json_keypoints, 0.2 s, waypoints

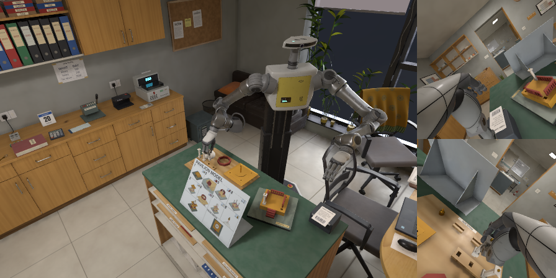R 277 -586 139, 0 -1 -100, 66 -75 1, 3, tips 18 47 131, 26 67 134, 5 66 131, -11 43 71. L 696 29 232, 28 -31 -91, -62 67 -42, 104, tips 9 10 133, 25 -112 135, 6 -113 135, -11 -113 131. Base. Camera 1665 -642 1183, -83 3 -56, 7 100 -5
{"right": {"points": [277.1, -585.1, 259.2, 269.2, -577.5, 139.1, 284.7, -595.0, 139.2], "thumb": [18.2, 46.9, 130.8], "index": [26.2, 67.1, 133.9], "middle": [5.5, 65.7, 131.2], "ring": [-10.7, 43.1, 71.0]}, "left": {"points": [662.2, 65.8, 340.9, 658.1, 70.2, 206.1, 734.5, -12.3, 257.8], "thumb": [8.8, 10.0, 133.1], "index": [24.9, -112.4, 134.9], "middle": [6.5, -112.6, 135.3], "ring": [-11.4, -113.2, 131.3]}, "base": [0.0, 0.0, 0.000]}

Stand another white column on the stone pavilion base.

{"right": {"points": [307.3, -572.8, 274.9, 301.7, -569.3, 154.6, 316.8, -582.4, 155.2], "thumb": [20.2, 55.7, 127.1], "index": [25.0, 61.3, 132.0], "middle": [6.0, 62.2, 129.1], "ring": [-10.7, 42.7, 71.4]}, "left": {"points": [662.3, 65.6, 340.9, 658.2, 69.9, 206.0, 734.6, -12.5, 257.8], "thumb": [8.8, 9.9, 133.1], "index": [24.9, -112.5, 134.8], "middle": [6.5, -112.5, 135.3]}, "base": [-0.1, 0.0, 0.000]}
